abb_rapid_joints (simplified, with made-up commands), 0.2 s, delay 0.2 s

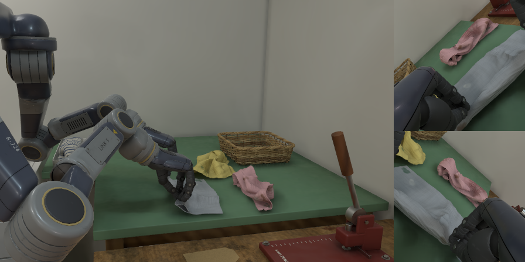R joints 18 49 -86 103 10 -72 60, 465 73 44, 19 12 -97, 90 38 22, 0, tips 15 39 123, 21 47 124, 4 44 124, -12 47 122, -28 49 110. L joints 106 32 -108 126 20 -64 18, 429 242 45, 22 -3 -97, -97 2 -22, 0, tips 15 -44 122, 22 -49 125, 6 -47 125, -12 -47 122, -28 -48 110. Torso joints 525. Base. Camera 471 -773 385, 4 98 -21, 100 -4 2
T_ROB_R: MoveAbsJ [18.0,49.4,-86.0,102.9,9.8,-71.7,59.6], v10, fine, tool0;
T_ROB_R: g_MoveTo 0.0;
T_ROB_R: Set_thumb [14.9,38.9,122.7];
T_ROB_R: Set_index [21.5,46.8,124.5];
T_ROB_R: Set_middle [3.8,44.0,124.1];
T_ROB_R: Set_ring [-12.4,46.6,121.5];
T_ROB_R: Set_little [-28.0,49.1,109.6];
T_ROB_L: MoveAbsJ [105.9,31.9,-107.9,126.4,19.6,-63.6,17.9], v10, fine, tool0;
T_ROB_L: g_MoveTo 0.0;
T_ROB_L: Set_thumb [14.8,-44.1,122.4];
T_ROB_L: Set_index [22.0,-48.8,125.2];
T_ROB_L: Set_middle [5.6,-46.5,125.2];
T_ROB_L: Set_ring [-12.4,-47.2,121.9];
T_ROB_L: Set_little [-28.0,-48.4,109.5];
Set_torso [525.2];
Set_base [0.0,0.0,0.0];

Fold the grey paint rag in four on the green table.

T_ROB_R: MoveAbsJ [21.3,46.1,-92.1,106.0,3.2,-71.5,62.8], v150, fine, tool0;
T_ROB_R: Set_thumb [19.9,69.8,105.1];
T_ROB_R: Set_index [17.9,26.1,113.2];
T_ROB_R: Set_middle [5.3,36.4,119.6];
T_ROB_R: Set_ring [-12.4,47.4,121.5];
T_ROB_R: Set_little [-27.9,49.1,109.6];
T_ROB_L: MoveAbsJ [106.6,47.7,-121.5,128.5,11.5,-52.5,38.3], v400, fine, tool0;
T_ROB_L: Set_thumb [20.6,-75.6,103.7];
T_ROB_L: Set_index [18.0,-27.0,113.8];
T_ROB_L: Set_middle [4.8,-36.2,118.8];
T_ROB_L: Set_ring [-12.4,-47.4,121.9];
T_ROB_L: Set_little [-27.9,-48.4,109.5];
Set_base [0.0,-0.1,0.0];
